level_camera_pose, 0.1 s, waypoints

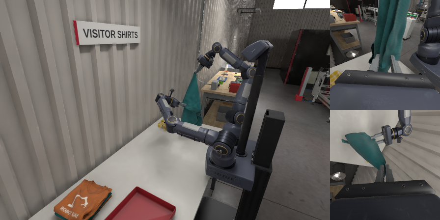R 258 252 1397, -53 82 21, -85 -49 -20, 5. L 179 531 1399, 88 31 35, 37 0 -93, 30. Base. Camera 889, 2 39 92, 100 -4 0
R564563599447582521415451480005 L545633600588531535537500407030 B500500500

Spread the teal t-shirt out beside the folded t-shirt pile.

R565563599447582521415451480006 L545633600588530535537500407030
